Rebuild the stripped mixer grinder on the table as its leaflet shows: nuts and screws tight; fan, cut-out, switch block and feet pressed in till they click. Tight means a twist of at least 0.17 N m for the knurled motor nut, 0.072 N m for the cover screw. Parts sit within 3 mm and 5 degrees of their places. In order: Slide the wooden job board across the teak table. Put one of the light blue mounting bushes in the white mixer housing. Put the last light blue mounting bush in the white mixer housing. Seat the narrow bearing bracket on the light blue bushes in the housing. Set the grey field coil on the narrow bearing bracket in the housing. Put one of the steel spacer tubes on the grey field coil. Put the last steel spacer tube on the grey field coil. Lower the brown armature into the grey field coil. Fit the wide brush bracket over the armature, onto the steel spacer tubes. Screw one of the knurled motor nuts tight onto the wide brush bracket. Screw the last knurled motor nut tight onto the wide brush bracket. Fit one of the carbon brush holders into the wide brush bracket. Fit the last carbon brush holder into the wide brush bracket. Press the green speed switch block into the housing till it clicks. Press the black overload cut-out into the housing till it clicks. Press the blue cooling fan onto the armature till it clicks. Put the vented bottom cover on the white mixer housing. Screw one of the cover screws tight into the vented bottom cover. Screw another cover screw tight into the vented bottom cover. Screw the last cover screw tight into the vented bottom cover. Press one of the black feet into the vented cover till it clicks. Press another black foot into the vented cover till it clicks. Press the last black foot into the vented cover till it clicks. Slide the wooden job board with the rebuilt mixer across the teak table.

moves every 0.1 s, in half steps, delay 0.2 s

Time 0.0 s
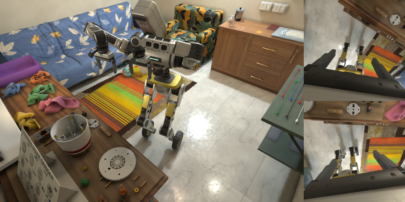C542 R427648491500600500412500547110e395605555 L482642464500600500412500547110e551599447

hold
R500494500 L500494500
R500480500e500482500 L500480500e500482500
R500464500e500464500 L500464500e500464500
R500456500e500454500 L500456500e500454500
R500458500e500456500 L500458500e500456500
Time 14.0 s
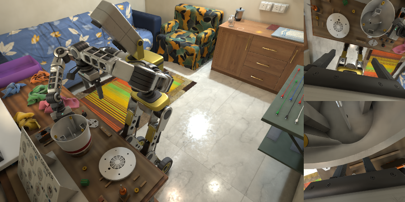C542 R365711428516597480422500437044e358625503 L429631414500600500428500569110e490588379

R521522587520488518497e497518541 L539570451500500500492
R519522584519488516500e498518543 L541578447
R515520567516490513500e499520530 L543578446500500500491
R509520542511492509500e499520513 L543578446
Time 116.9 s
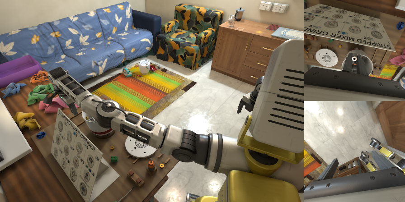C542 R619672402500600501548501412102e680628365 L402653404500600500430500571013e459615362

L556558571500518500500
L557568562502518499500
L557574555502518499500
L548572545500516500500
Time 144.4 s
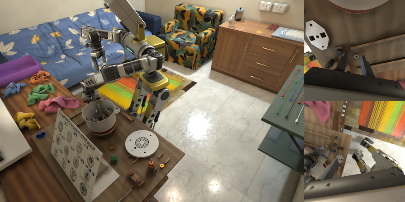C542 R406662529500600500525500597102e372623591 L393716476499600500405499468036e445623442

L490532507499504498500
L497534502
L500528500
L499520498
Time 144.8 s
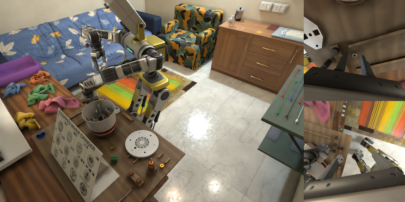C542 R406662529500600500525500597102e372623591 L390721478500600500404500472036e442627445

L500512500
L500506500
hold
hold
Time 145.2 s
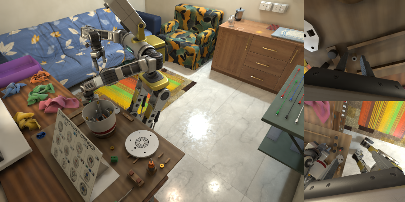C542 R406662529500600500525500597102e372623591 L390725478500600500404500472036e441631446

hold
L498500501501502502463
hold
hold
hold
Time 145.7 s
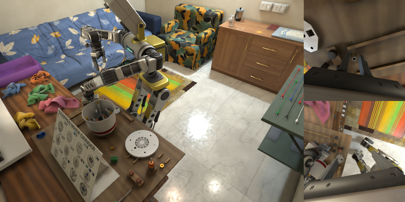C542 R406662529500600500525500597102e372623591 L390725478499600500404499473014e441631446

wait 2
L500488500
L502474499e500476500
L504454495500498500500
L506438488502496499500
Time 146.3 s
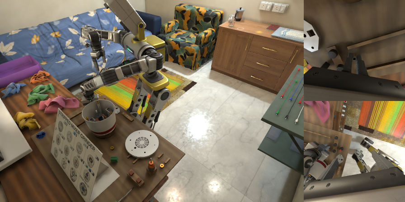C542 R406662529500600500525500597102e372623591 L390723478499600500404500473013e442630446

L509420482502494499500
L511406480499494498500
L512398479499494498500
L512396479500494500500
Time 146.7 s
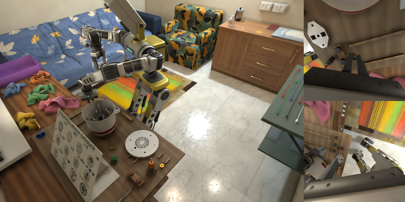C542 R406662529500600500525500597102e372623591 L392706475500600500405500469013e446618441

L513398477500494500500
L514400474499492498500
L518404466501490497500e543452485
L525414456502490499500e550456480
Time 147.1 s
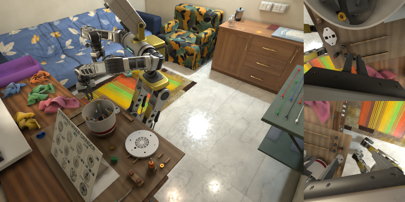C542 R406662529500600500525500597102e372623591 L394686471499600500406499465013e453609438

L537442438500488500500
L543472422500486500500
L547504412499484498500
L546524415499486498500
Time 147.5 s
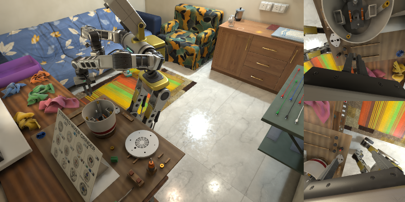C542 R406661529500600500525500597102e372623591 L400671460499600500410500457013e464600433

L538538432500488500500
L527544455500492500500
L513540477e509512492
L504532492
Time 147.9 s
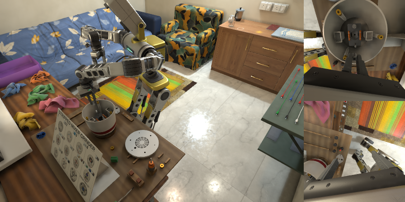C542 R406662529500600500525500597102e372623591 L409676444500600501414500449013e476603424

L500518500
hold
hold
hold
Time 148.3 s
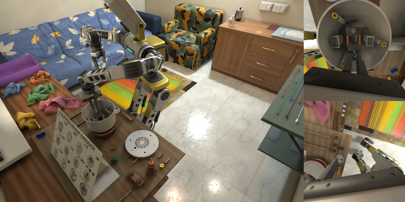C542 R406662529500600500525500597102e372623591 L410682442500600500415500448013e477606423

L498502501
L498506501
L498510501
L500510500
L500510500
L500510500
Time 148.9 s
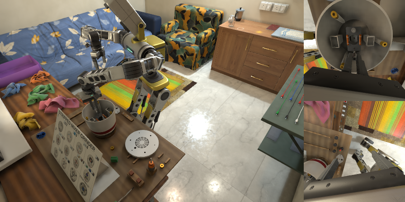C542 R406662529500600500525500597102e372623591 L410683442500600500414500448013e476606423

L500508500
L500504500
hold
hold
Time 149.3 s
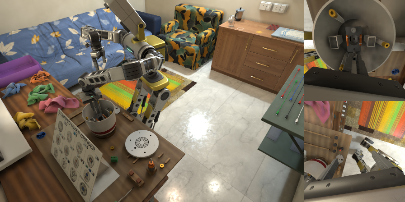C542 R406662529500600500525500597102e372623591 L410685442500600500415500448013e476607423

L500514500
L500526500
L500534500
L501536497
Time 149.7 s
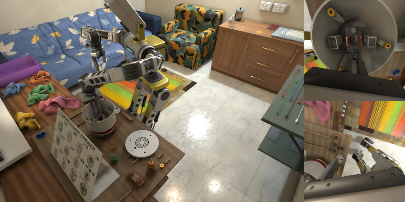C542 R406662529500600500525500597102e372623591 L410687442500600500414500448013e476608423

L501546497
L501544497
L501518502e501518494
L500510500e503518493
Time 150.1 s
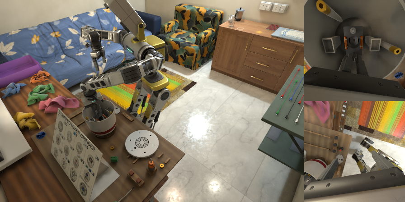C542 R405662529500600500525500597102e373623591 L410694442500600501414500448013e474611422

hold
L500502500500500500510
L500500500498500501507
hold
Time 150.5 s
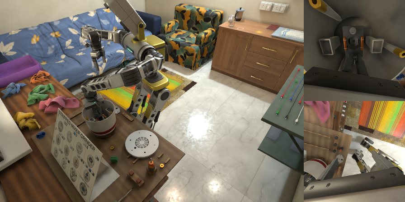C542 R406662529500600500525500597102e372623591 L410696442500600500414500448014e474614421

hold
hold
hold
L500472500
L502446499
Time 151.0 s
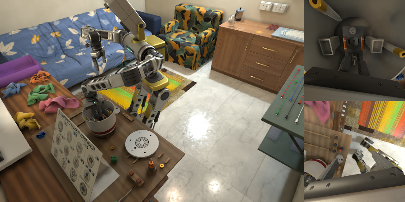C542 R406662529500600500525500597102e372623591 L410697442499600500414499448020e474614421

L508436494501496502500
L519440485502492499504
L542448459502480499500
L565458439500470500500
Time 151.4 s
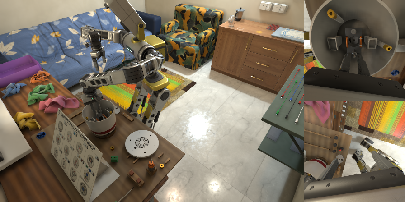C542 R406662529500600500525500597102e372623591 L411686441499600500416499446021e477610421

L577464428500466500500
L578466427499466498505
L578472427501466497500
L580478426502464499503
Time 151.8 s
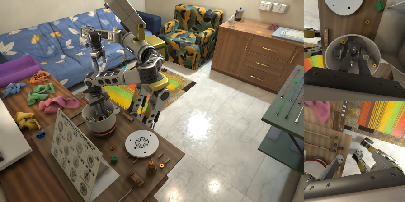C542 R406662529500600500525500597102e372623591 L425677428498600500429499430029e493609417

L580482423500464500500
L582488422499464498500
L582494422499464498500
L582498422499464498505
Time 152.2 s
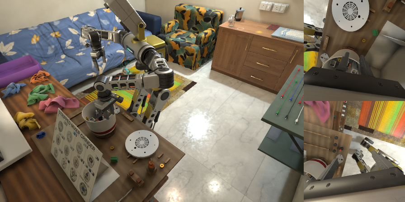C542 R406662529500600500525500597102e372623591 L442672412498600500449499414032e513614416

L580502423499464498500
L580506423499464498500
L580512423499464498500
L580518423500464500503
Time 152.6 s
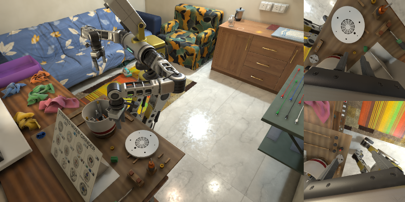C542 R406662529500600500525500597102e372623591 L459672395499600500474500403037e527622418

L580526426500464500500
L578532427499466498500
L576536426499466498500
L573540430499466498500
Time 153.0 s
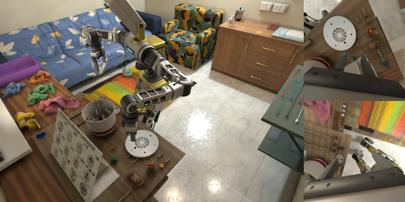C542 R406662529500600500525500597102e372623591 L477676379499600500501500400040e535629420

L565538439500472500500
L551532450500478500503
L530530470499486498500
L514528485499492498500
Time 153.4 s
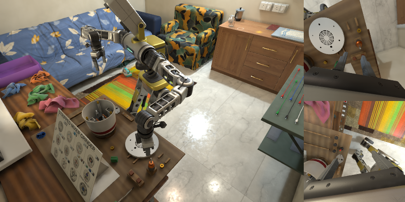C542 R406662529500600500525500597102e372623591 L492684365499600501523501403040e537631421

L504518495
L502506499
L500500500
hold
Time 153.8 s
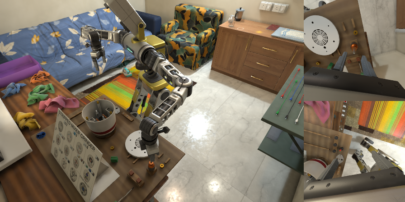C542 R406662529500600500525500597102e372623591 L495689362500600501528501404043e537631421

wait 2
L498514501
L497530502499502498500
L498544501
L500548500
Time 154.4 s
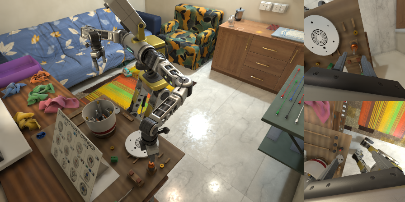C542 R406662529500600500525500597102e372623591 L494691363500600500528500404043e537631421

L500550500
L500548500
L500542500
L500532500
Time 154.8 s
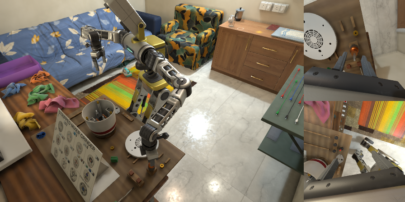C542 R406662529500600500525500597102e372623591 L494701363500600500528500404043e535632420

L500522500
L500516500
hold
hold
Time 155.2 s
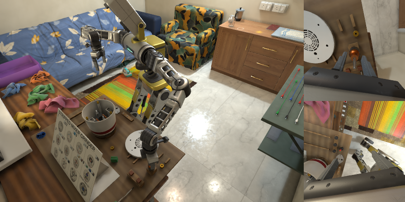C542 R406662529500600500525500597102e372623591 L494708363500600500528500404043e534632420

hold
L500500500498500501460
L501500502499500503460
L501500502501498502460
hold
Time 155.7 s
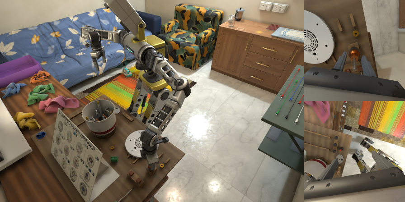C542 R406662529500600500525500597102e372623591 L494708363500600499528499404043e534632420

L500500500500500500465
L500500500
hold
hold
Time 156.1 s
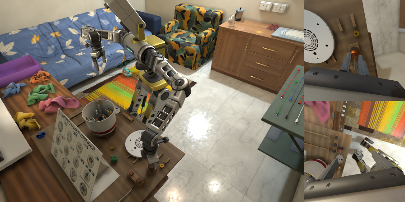C542 R406662529500600500525500597102e372623591 L494708363499600500528500404021e534632420

hold
L500484500
L500468500
L499452498
L496444501
L480440502500506500500
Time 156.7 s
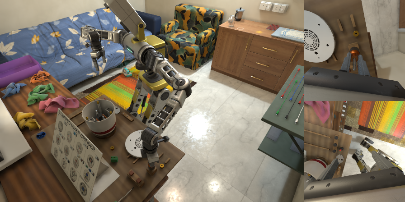C542 R406662529500600500525500597102e372623591 L494705363499600500528500404021e535632420

L463438503499512498500
L445428504500518500500
L434418506500522500500
L430412507500522500500
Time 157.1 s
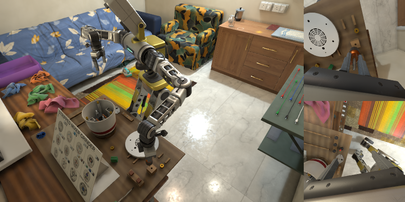C542 R406662529500600500525500597102e372623591 L491693363499600500524500403021e535631420

L430412507500522500500
L429412505500522500500
L430412507500524500500
L429414510500524500500
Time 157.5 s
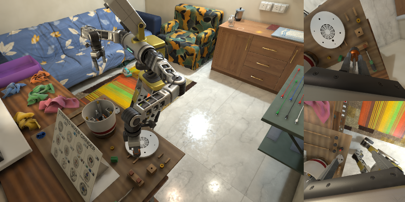C542 R406662529500600500525500597102e372623591 L476675364499600500508500400021e526625417

L426418517500524500500
L420430528500528500500
L415442539500530500500
L414458552500532500500
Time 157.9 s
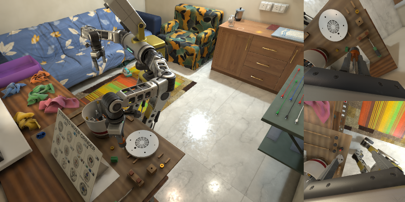C542 R406662529500600500525500597102e372623591 L461657367500600500490500400021e512617415

L415474563500532500500
L419488573500534500500e463482506
L421496579500534500500e467484508
L428504583500534500500e470492506
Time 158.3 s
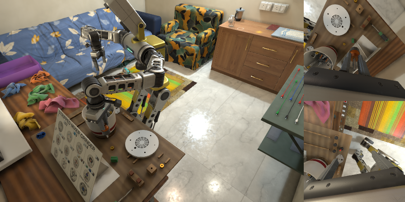C542 R406662529500600500525500597102e372623591 L443648377500600500467500405021e501612416

L436510590500534500500e477496506
L446514595501534502500e481496504
L457518600501534502500
L469524604501532502500
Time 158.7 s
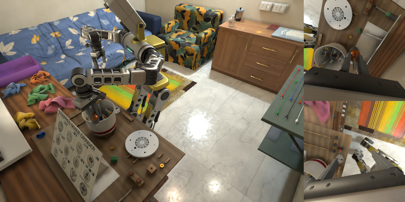C542 R406662529500600500525500597102e372623591 L427649395500600500445500417021e494609417

L476528604500532500500
L482530605500532500500
L484534601502530499500
L488552581502524499500
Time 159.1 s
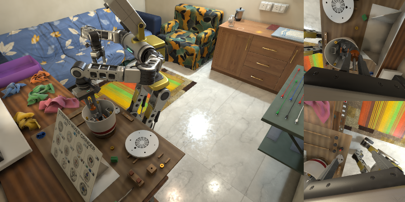C542 R406662529500600500525500597102e372623591 L419654417499600500426499433021e491610417

L492570556500516500500
L496578527501508502500
L498570508
L500554500
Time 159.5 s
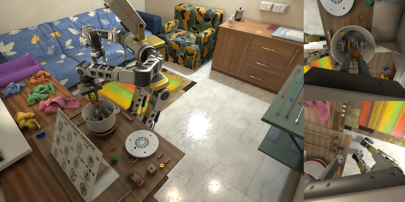C542 R406662529500600500525500597102e372623591 L417666434500600500415500447021e487613417

L502538499
L502518499
hold
hold
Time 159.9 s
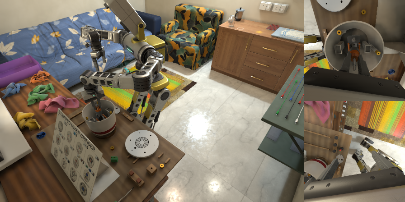C542 R406662529500600500525500597102e372623591 L417678435499600501414500448021e487618416

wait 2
L498506501
L498516501
L498524501
L500526500
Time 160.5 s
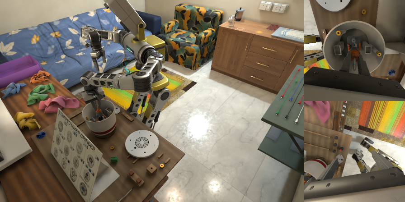C542 R406662529500600500525500597102e372623591 L417679435499600501414500448021e486619416

L500524500
L500520500
L501514502
L501510502
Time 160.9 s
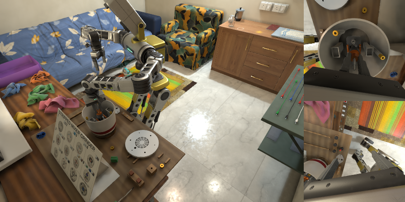C542 R406662529500600500525500597102e372623591 L416685435499600500414500448021e486621416

L500504500
hold
hold
hold
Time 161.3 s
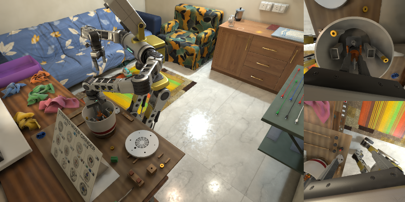C542 R406662529500600500525500597102e372623591 L416688436499600501414500448021e486622416

L500500500502500499500
L502504499
L502508499
L503510501
L501510502
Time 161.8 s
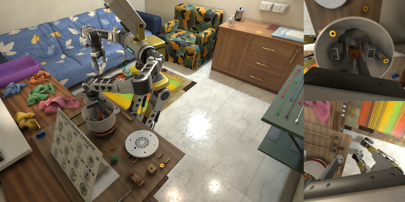C542 R406662529500600500525500597102e372623591 L417688435500600501414500448021e485623416

L500510500
L500508500
L500508500
L498508501
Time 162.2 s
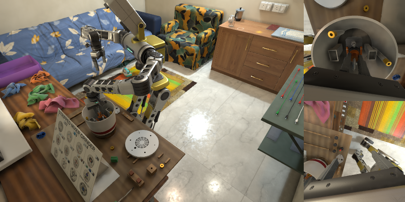C542 R406662529500600500525500597102e372623591 L417691435500600501414500448021e485624416

L500508500
L500508500
L500510500
L500510500
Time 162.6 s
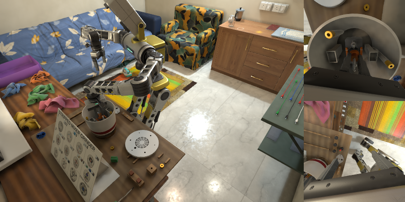C542 R406662529500600500525500597102e372623591 L417693435500600501414501448021e485624416

L500508500
L500508500e494498502
L500508500e494498502
L500506500e500500500
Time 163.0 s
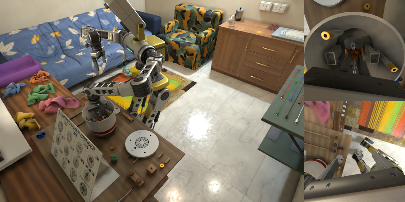C542 R406662529500600500525500597102e372623591 L417695435500600501414500448021e485625416

Le500502500
hold
hold
L500498500500500500510
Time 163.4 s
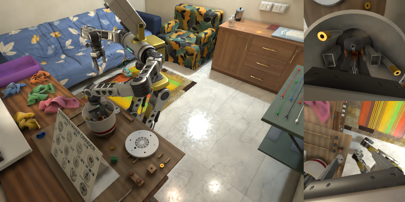C542 R406662529500600500525500597102e372623591 L417697435500600501414501448021e484625416

L500500500500500500507
hold
hold
hold
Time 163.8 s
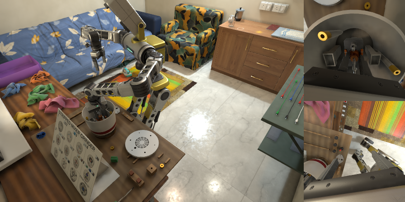C542 R406662529500600500525500597102e372623591 L417697435500600501414500448028e484625416

hold
L501474502
L501446502
L499432503500502500500
L502434511500508500520
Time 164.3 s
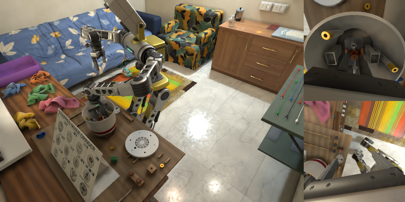C542 R406662529500600500525500597102e372623591 L417693436500600501414500448028e485625416

L508442540499530498500
L515454572499552498536e488472508
L517466588500564500500
L518480590500566500518
